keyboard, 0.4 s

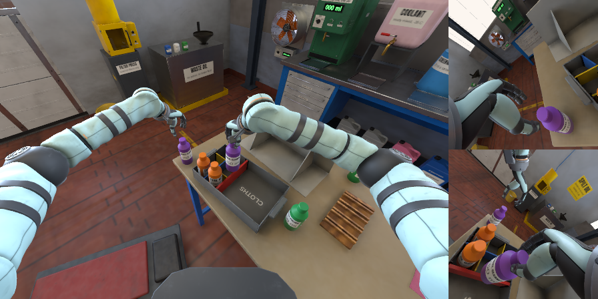R 31 411 423, 0 100 0, -46 0 89, 22, tips 12 22 104, 17 56 105, 3 56 105. L -186 454 543, 0 100 -1, -40 -1 -92, 47, tips 13 -10 105, 18 -69 106, 3 -69 105. Base. Head 0 45. Camera 1503, 0 72 69, 100 0 0

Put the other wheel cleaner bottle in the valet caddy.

R> a21 f9 w17 e1 x15 thumb 1 1 0 L> a1 f18
